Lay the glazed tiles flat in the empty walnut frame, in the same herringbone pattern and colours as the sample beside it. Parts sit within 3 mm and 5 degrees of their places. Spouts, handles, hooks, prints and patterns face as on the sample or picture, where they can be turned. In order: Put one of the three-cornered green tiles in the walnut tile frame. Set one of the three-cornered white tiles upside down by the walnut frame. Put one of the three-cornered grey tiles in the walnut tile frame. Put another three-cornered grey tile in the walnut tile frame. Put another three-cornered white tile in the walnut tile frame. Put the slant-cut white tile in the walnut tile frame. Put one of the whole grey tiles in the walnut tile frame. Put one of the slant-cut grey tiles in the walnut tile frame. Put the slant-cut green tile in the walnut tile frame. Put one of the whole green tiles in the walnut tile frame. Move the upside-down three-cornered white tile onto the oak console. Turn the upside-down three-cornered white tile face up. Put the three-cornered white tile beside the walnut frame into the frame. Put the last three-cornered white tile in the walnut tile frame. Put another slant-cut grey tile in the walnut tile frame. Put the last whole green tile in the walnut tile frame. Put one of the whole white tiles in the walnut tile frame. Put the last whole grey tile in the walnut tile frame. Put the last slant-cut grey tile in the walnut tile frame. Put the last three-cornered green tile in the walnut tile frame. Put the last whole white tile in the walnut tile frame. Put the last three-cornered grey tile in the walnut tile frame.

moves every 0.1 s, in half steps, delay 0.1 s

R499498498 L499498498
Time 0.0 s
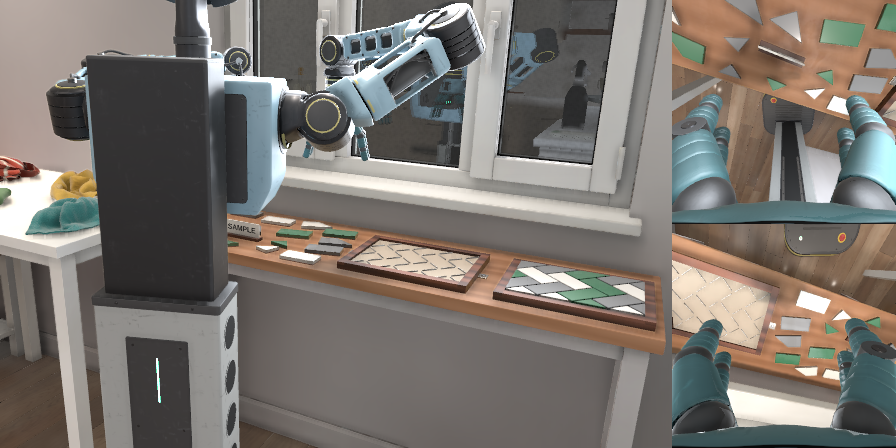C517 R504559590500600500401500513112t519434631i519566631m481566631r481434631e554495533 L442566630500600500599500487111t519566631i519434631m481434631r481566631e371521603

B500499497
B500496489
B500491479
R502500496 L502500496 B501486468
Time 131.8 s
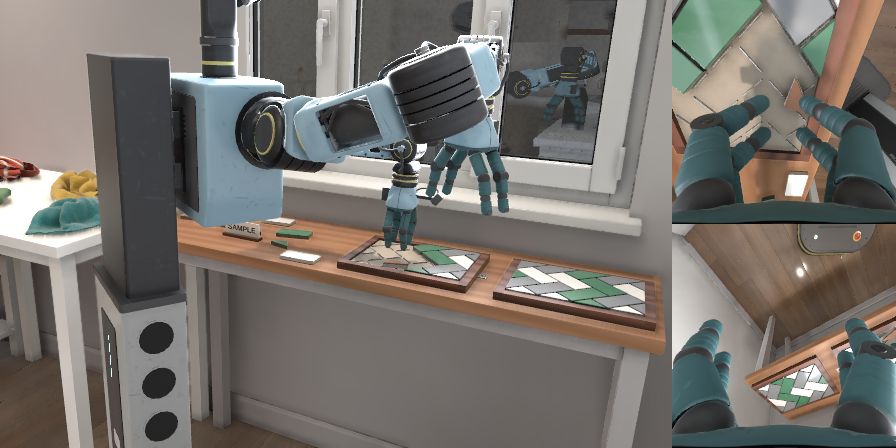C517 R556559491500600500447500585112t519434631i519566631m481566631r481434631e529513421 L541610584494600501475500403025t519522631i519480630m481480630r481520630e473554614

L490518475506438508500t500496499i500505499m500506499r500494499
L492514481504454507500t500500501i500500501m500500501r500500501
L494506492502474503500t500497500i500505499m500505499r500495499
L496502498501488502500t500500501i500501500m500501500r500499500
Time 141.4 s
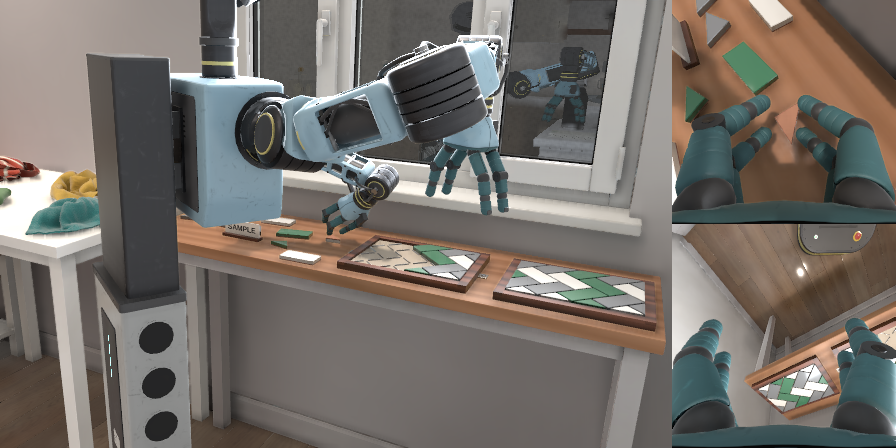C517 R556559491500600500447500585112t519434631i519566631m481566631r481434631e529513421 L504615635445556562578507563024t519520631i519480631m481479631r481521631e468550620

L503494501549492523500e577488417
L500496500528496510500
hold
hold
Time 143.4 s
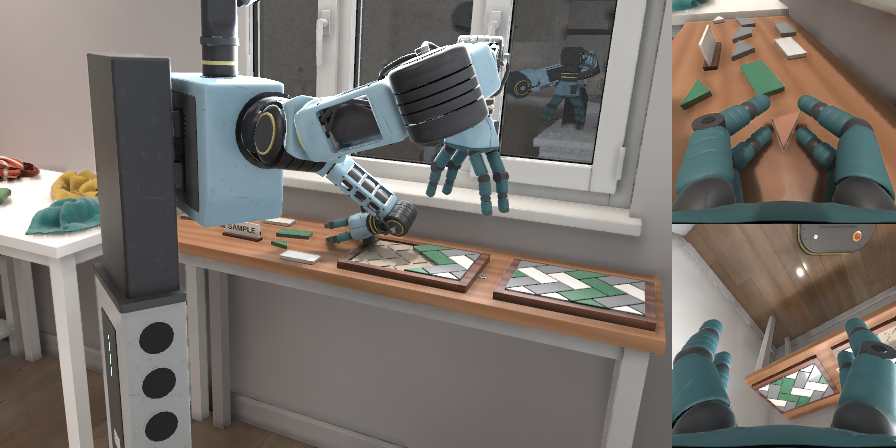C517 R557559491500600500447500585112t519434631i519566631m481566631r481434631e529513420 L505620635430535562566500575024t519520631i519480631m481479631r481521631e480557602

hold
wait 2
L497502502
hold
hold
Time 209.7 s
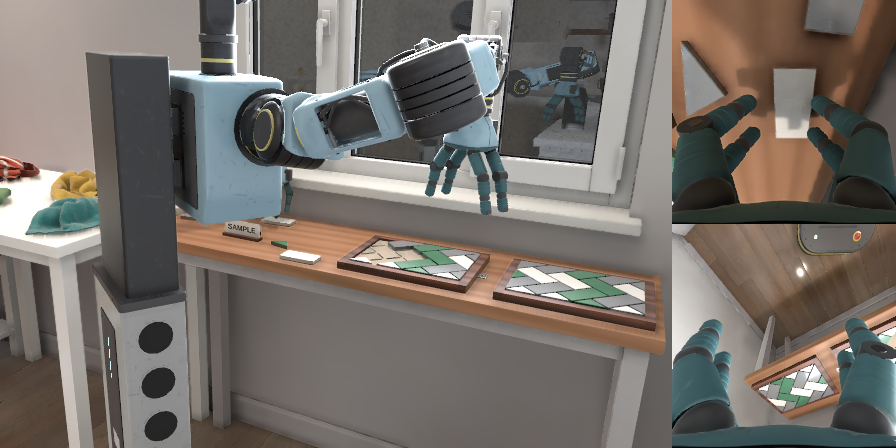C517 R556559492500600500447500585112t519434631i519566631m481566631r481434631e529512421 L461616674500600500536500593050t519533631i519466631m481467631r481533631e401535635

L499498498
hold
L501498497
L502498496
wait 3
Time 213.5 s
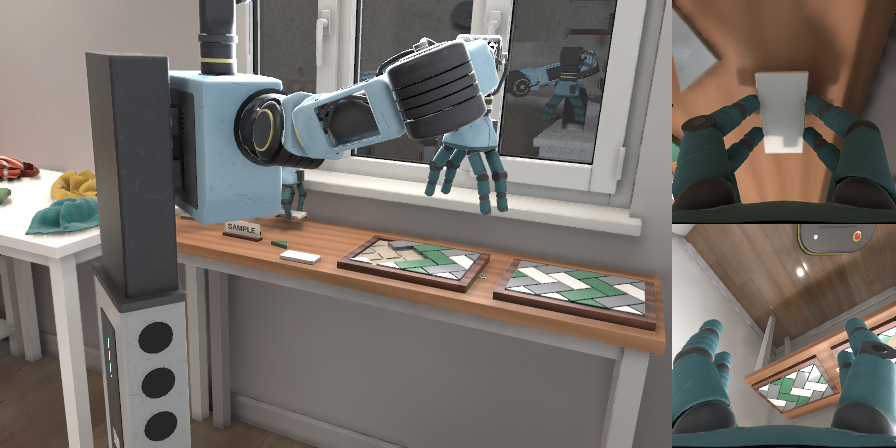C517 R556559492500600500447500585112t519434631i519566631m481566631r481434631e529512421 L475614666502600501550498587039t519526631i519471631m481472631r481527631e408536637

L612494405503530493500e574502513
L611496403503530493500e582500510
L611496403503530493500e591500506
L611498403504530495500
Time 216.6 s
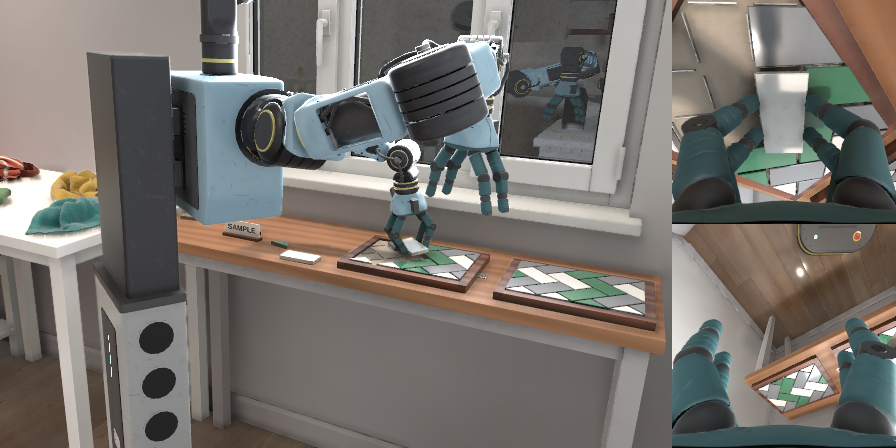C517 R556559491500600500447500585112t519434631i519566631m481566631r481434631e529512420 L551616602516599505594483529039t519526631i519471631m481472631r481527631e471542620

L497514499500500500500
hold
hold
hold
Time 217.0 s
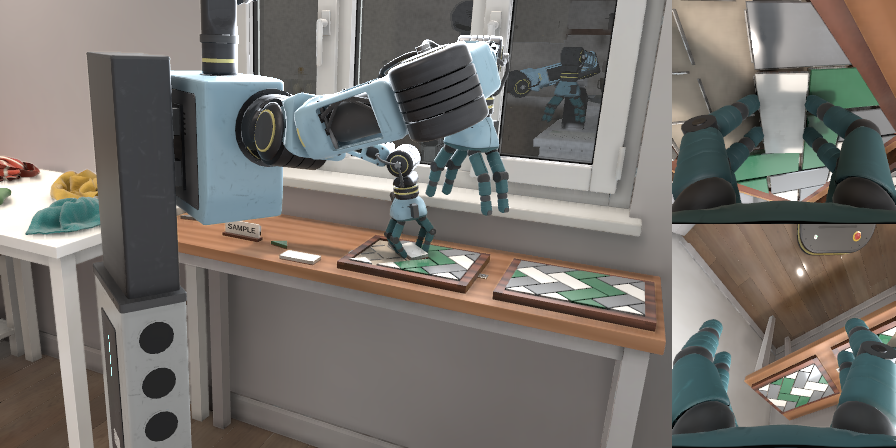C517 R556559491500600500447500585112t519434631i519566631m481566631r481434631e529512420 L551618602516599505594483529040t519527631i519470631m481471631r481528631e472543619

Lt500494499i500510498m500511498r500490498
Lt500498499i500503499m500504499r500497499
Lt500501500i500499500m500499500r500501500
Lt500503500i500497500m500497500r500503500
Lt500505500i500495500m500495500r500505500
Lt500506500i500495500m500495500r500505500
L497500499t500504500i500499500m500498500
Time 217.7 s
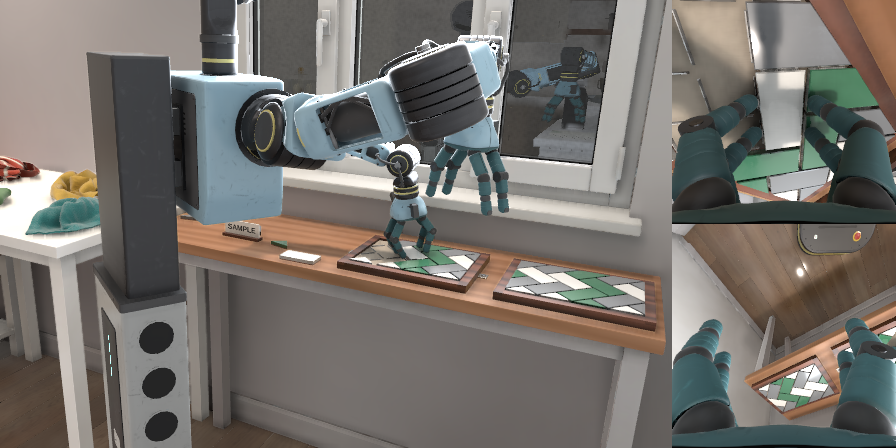C517 R556559491500600500447500585112t519434631i519566631m481566631r481434631e529512420 L551618602516599505594483529049t519531631i519466631m481467631r481532631e472543619

Lr500502500
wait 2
L497492499
L497482502
L487470509502496499500
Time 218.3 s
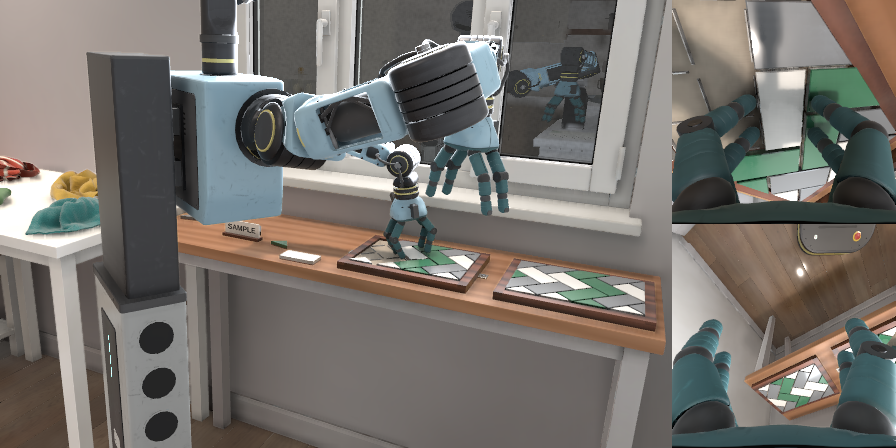C517 R556559491500600500447500585112t519434631i519566631m481566631r481434631e529512420 L551618602516599505594483529051t519533631i519466631m481466631r481533631e471542619

L472462519503492498500
L445468540505486497500
L420480561508480494500
L395492580508476494500
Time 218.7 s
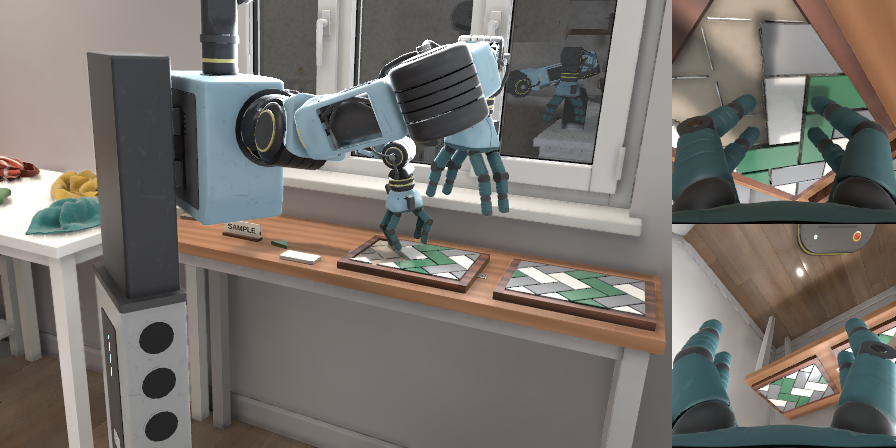C517 R557559491500600500447500585112t519434631i519566631m481566631r481434631e529512420 L546612606517598508592481534051t519533631i519466631m481466631r481533631e464539626

L380496593509474492500
L370498600507474493500
L366500602509476492500e364488546
L366500602509476492500e358486533
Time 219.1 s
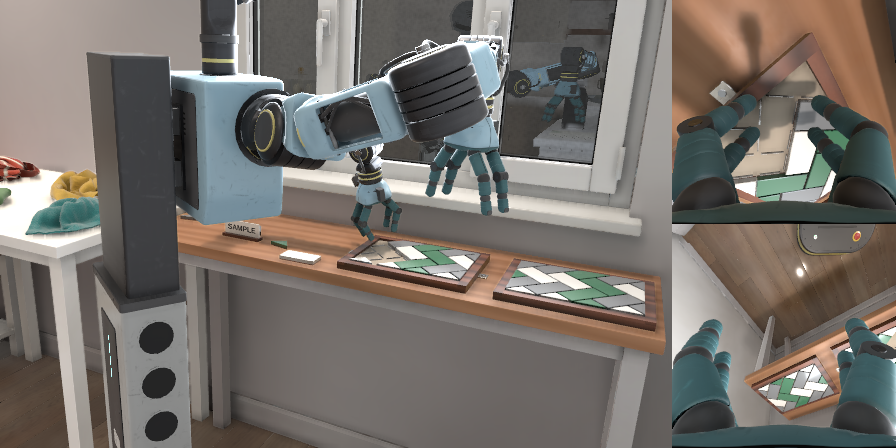C517 R556559492500600500447500585112t519434631i519566631m481566631r481434631e529512420 L526612622521597516585474546051t519533631i519466631m481466631r481533631e442536637

L366500602509476492500
L368502601508474490500
L366502602508474490500
L368502601508474490500
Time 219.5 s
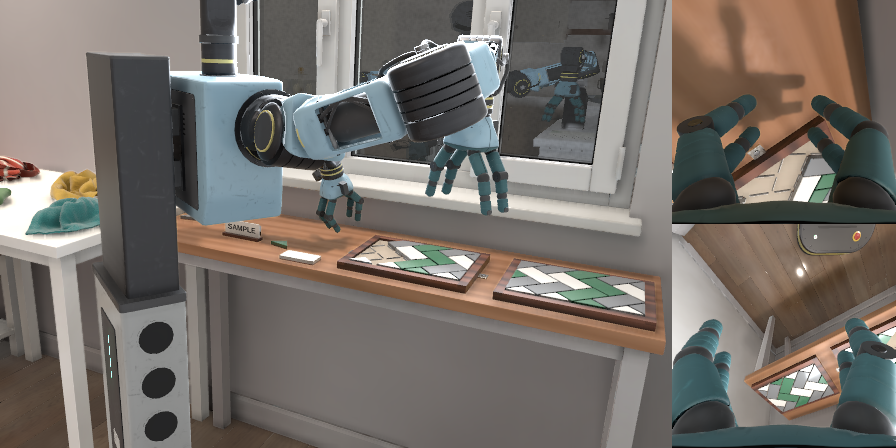C517 R556559492500600500447500585112t519434631i519566631m481566631r481434631e529512420 L504612640524594524575467557051t519533631i519466631m481466631r481533631e416535639

L368500601508476490500
L370500600508476490500
L370500600509476489500
L370500600508476487500
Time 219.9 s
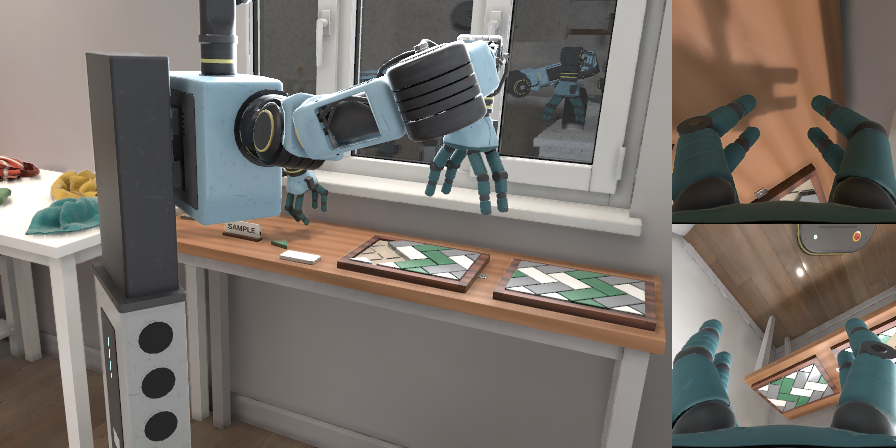C517 R556559492500600500447500585112t519434631i519566631m481566631r481434631e529512420 L482612658526591531564459565051t519533631i519466631m481466631r481533631e393535632

L368500601508476487500
L368502601507476486500e423496443
L371504599507476486500e438500448
L380508590507476486500e451504456
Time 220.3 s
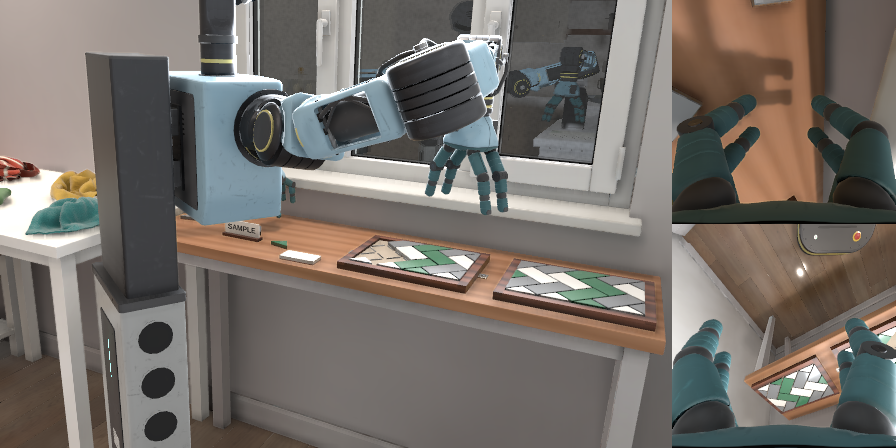C517 R556559492500600500447500585112t519434631i519566631m481566631r481434631e529512421 L459612676529588539550452572051t519533631i519466631m481466631r481533631e379534622

L394510579507478486500
L419510559507482488500
L446506541506486491500
L471504522
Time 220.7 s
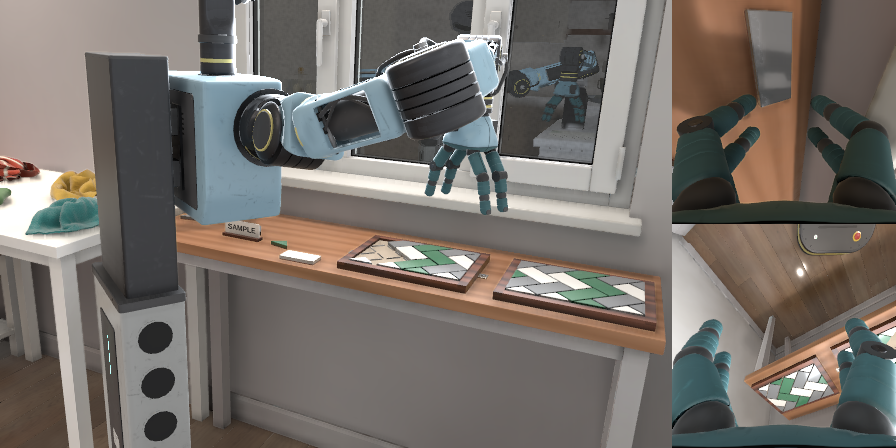C517 R556559492500600500447500585112t519434631i519566631m481566631r481434631e529512421 L442614689531584546537445575050t519533631i519466631m481466631r481533631e374534618

hold
hold
hold
hold
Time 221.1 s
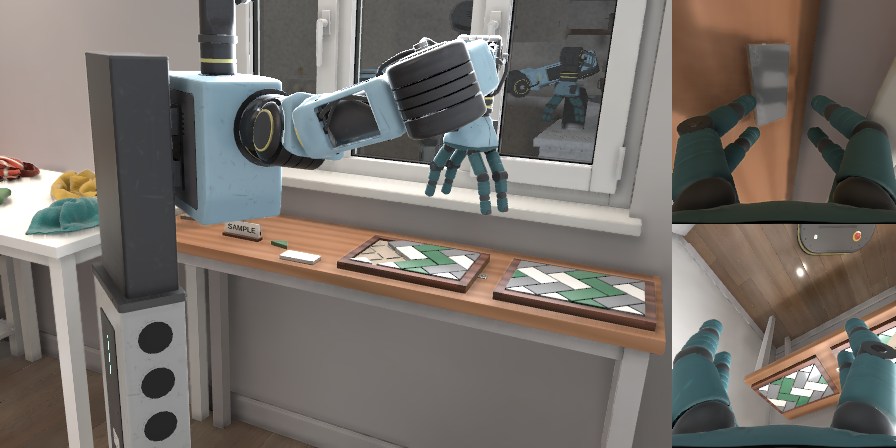C517 R556559492500600500447500585112t519434631i519566631m481566631r481434631e529512421 L440614692530583547535444575050t519533631i519466631m481466631r481533631e374534618

hold
L499498496
L501498494
hold
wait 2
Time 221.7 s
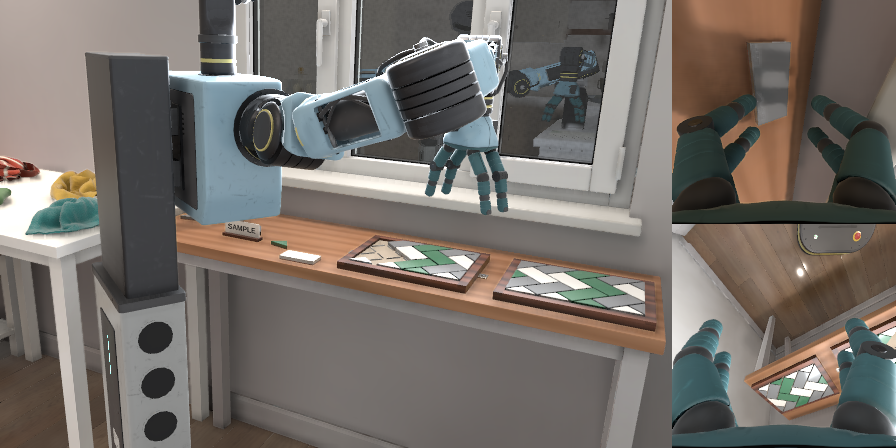C517 R556559492500600500447500585112t519434631i519566631m481566631r481434631e529512421 L440614691530583547535444575050t519533631i519466631m481466631r481533631e374534618

L500498500t500495500i500505500m500505500r500495500
L501498502
L501500502t500495500i500505500m500505500r500495500
L501502502t500495500i500505500m500505500r500495500
L499504503t500495500i500505500m500505500r500495500
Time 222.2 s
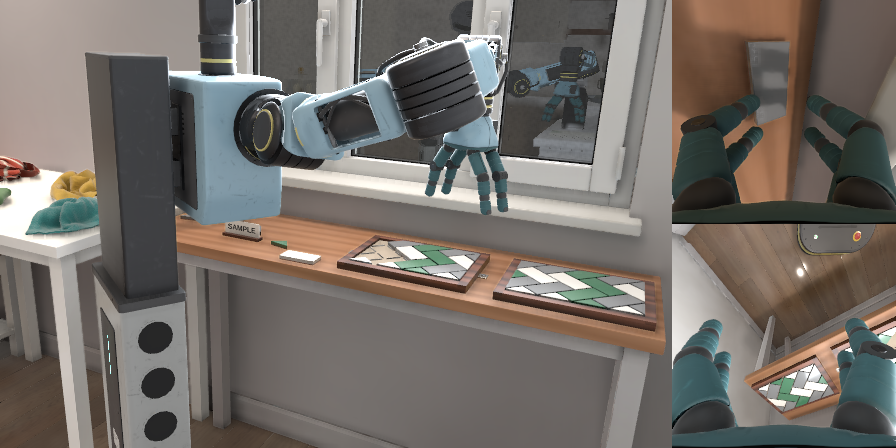C517 R556559492500600500447500585112t519434631i519566631m481566631r481434631e529512421 L441615692530583547535444575039t519527631i519472631m481472631r481528631e375534618

L499504503t500495500i500506500m500506500r500494500
L501504504t500495500i500506500m500506500r500494500
L501504504t500495500i500506500m500506500r500494500
L502508506t500495500i500506500m500506500r500494500
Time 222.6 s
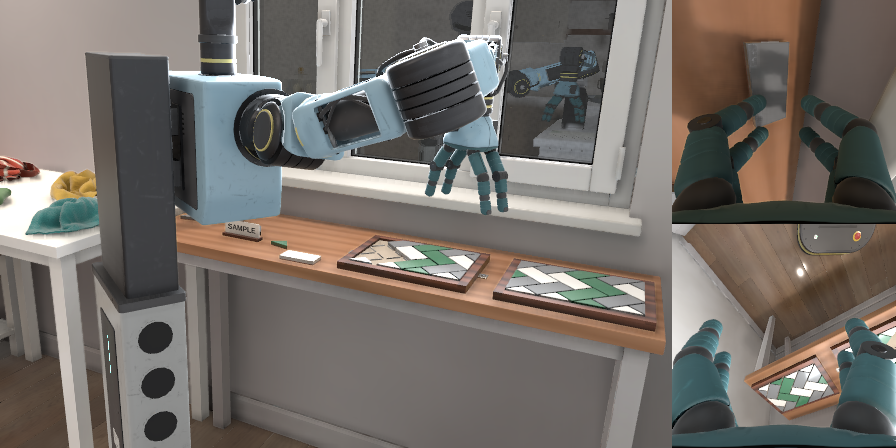C517 R556559492500600500447500585112t519434631i519566631m481566631r481434631e529512421 L441616692530583547535444575028t519522631i519477631m481477631r481522631e376535619

L504512507t500495500i500506500m500506500r500494500
L506512508t500495500i500506500m500506500r500494500
L503510508t500495500i500506500m500506500r500494500
Lt500495500i500506500m500506500r500494500
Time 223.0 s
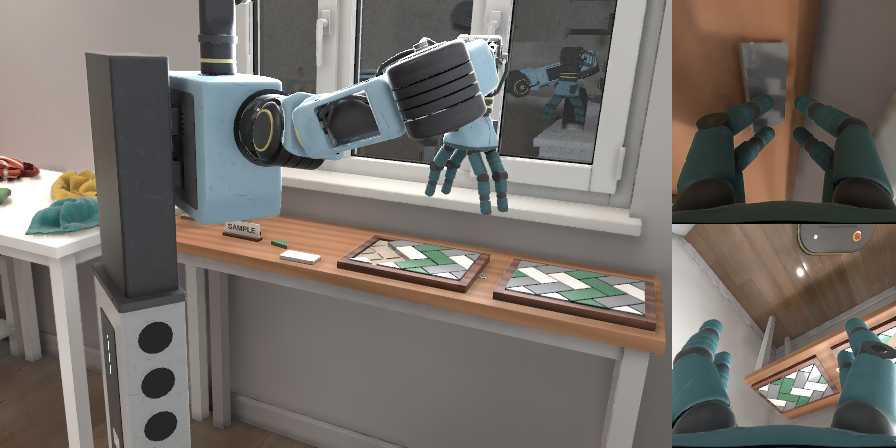C517 R556559492500600500447500585112t519434631i519566631m481566631r481434631e529512421 L442618694530583547535444575015t519516631i519484631m481484631r481516631e378535621

L498502501t500495500i500506500m500506500r500494500
L500504500t500495500i500506500m500506500r500494500
L499508498t500495500i500506500m500506500r500494500
L501510497t500495500i500506500m500506500r500494500
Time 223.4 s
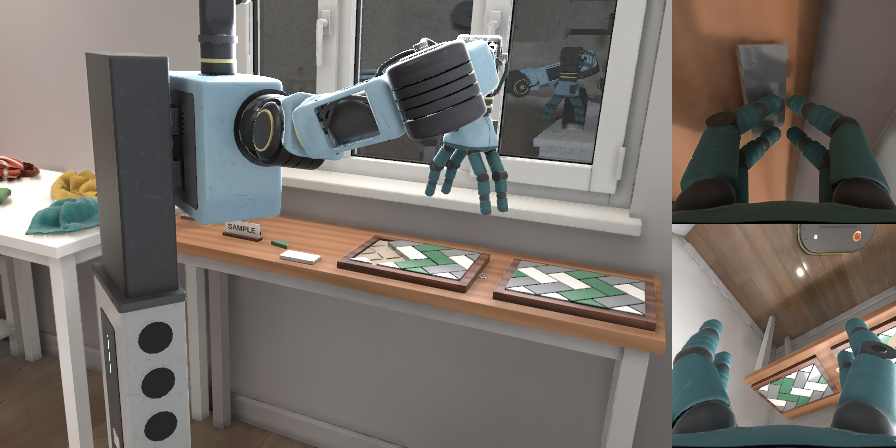C517 R556559492500600500447500585112t519434631i519566631m481566631r481434631e529512421 L442619695530583547535444575002t519509631i519491631m481491631r481509631e378535622

Lt500499500i500502499m500502499r500498499
L500504493t500496498i500507497m500507497r500493497
L500500486
L501500473
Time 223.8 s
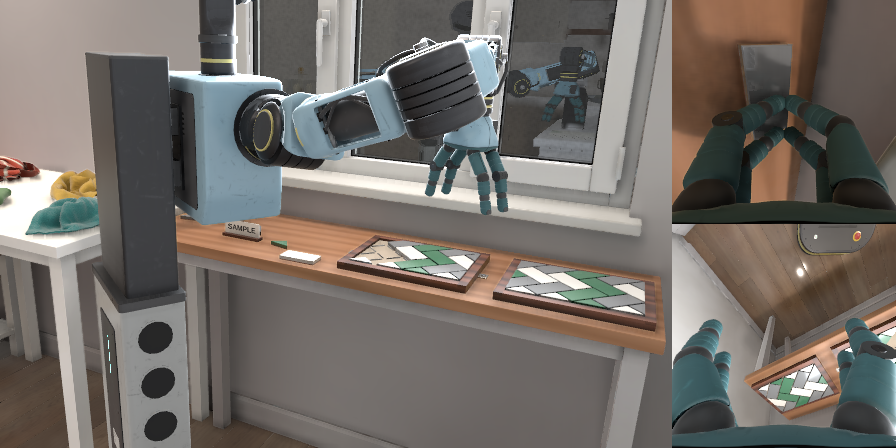C517 R556559492500600500447500585112t519434631i519566631m481566631r481434631e529512421 L442620694530583547535444575000t519507631i519495631m481494631r481506631e378535622

L501498466t500496499
L500498468
L502498474
L502500484
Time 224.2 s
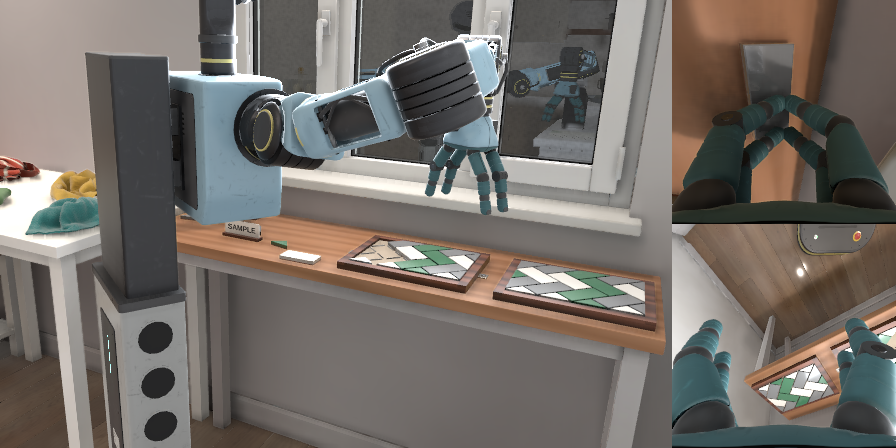C517 R556559492500600500447500585112t519434631i519566631m481566631r481434631e529512421 L442620689530583547535444575000t519507631i519494631m481494631r481506631e376535620

L499498491t500497499i500505498
L498488497
L499476498
L499468498m500505498r500495498
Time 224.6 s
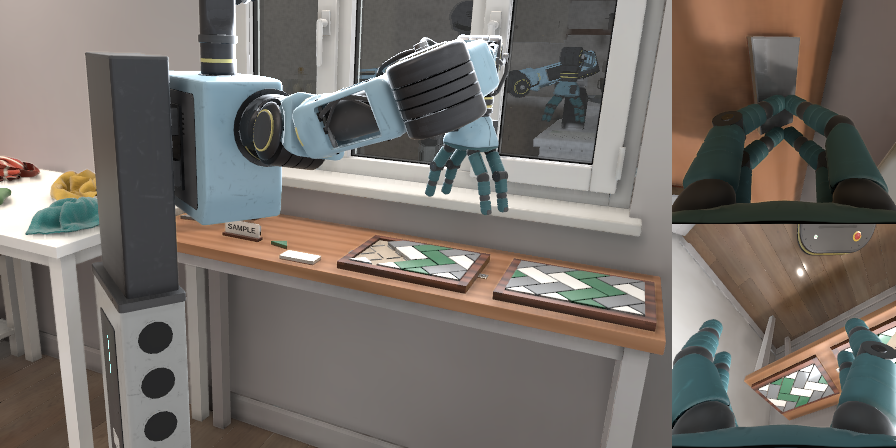C517 R556559492500600500447500585112t519434631i519566631m481566631r481434631e529512421 L442619688530583547535444575000t519507631i519494631m481494631r481506631e375534619

L499466498
L499476498
L499486498t500498499i500504498
hold
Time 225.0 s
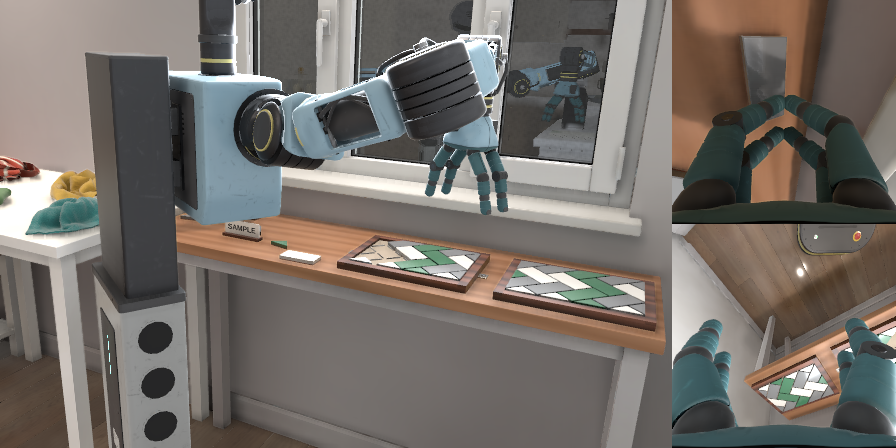C517 R556559492500600500447500585112t519434631i519566631m481566631r481434631e529512421 L442614688530583547535444575000t519507631i519494631m481494631r481506631e374534617

hold
hold
L496498498492500506500t500501499i500501498m500501498r500499498
L491498497482500512500t500512501i500488501m500489501r500511501
L486500497466500521500t500524501i500475501m500475501r500525501
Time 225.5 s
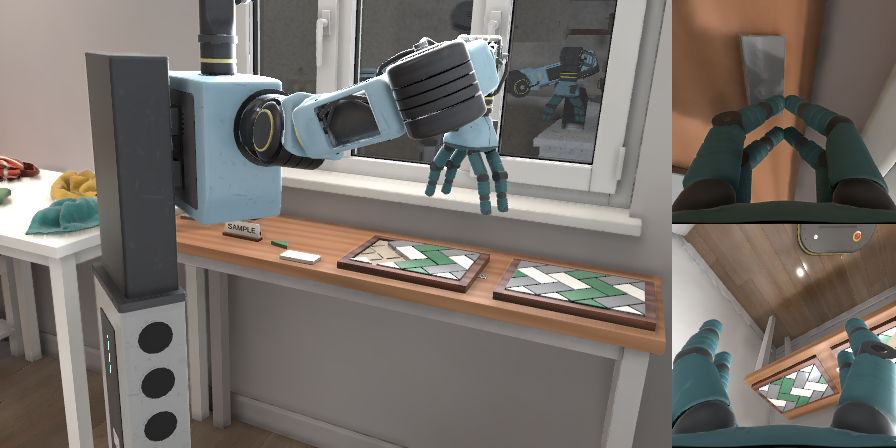C517 R556559492500600500447500585112t519434631i519566631m481566631r481434631e529512421 L442614688529584545536447577000t519508631i519494630m481493631r481507631e374533618

L481502496454500529500t500526500i500472500m500472500r500528500
L478504496444500535500
L477506494442500536500t500508499
L483506497451500531500i500496500
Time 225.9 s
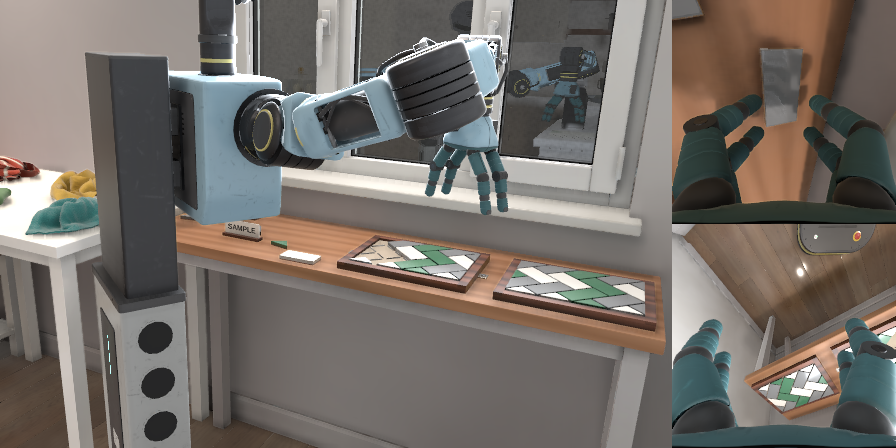C517 R556559492500600500447500585112t519434631i519566631m481566631r481434631e529512421 L438615687513597521542476587051t519535631i519467631m481467631r481533631e383534626

L491504501464500522500m500499500r500501500
L495502503480500513500t500499500
Lm500501500r500499500
Li500501500
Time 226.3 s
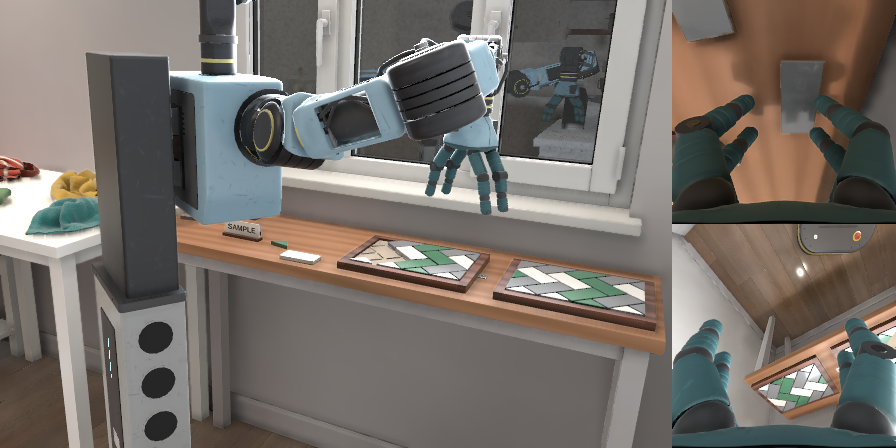C517 R556559492500600500447500585112t519434631i519566631m481566631r481434631e529512421 L436616687501600500544499590054t519535631i519465631m481464631r481536631e391535631

L499498498
hold
hold
L498502501
L499506506
